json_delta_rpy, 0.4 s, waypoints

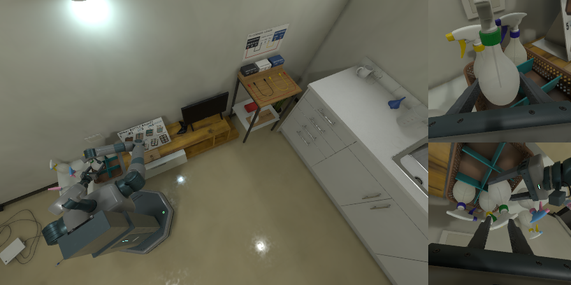R 597 9 264, 46 30 -84, -21 95 22, 42. L 614 41 86, 69 -52 -50, -61 -80 0, 89. Base. Camera -425 -447 1708, 32 -30 -90, -61 -79 4

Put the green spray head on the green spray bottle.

{"right": {"position": {"x": 8.4, "y": 14.1, "z": 10.9}, "rotation": {"roll": -4.8, "pitch": 13.0, "yaw": -16.5}, "grip": 0.35}, "left": {"position": {"x": -0.1, "y": -0.2, "z": 0.1}, "grip": 0.62}}
